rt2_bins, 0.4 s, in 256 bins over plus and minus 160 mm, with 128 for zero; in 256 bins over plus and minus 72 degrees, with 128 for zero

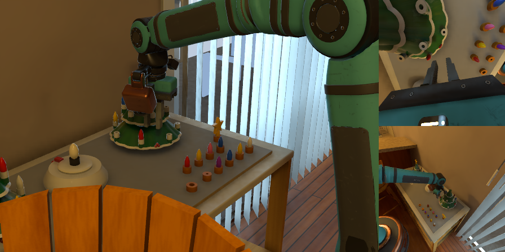R 739 19 105, 0 0 -100, -83 -56 0, 22. Camera -260 655 613, 73 -55 -40, -59 -80 2

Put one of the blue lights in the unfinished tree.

0 71 87 119 128 128 146 205
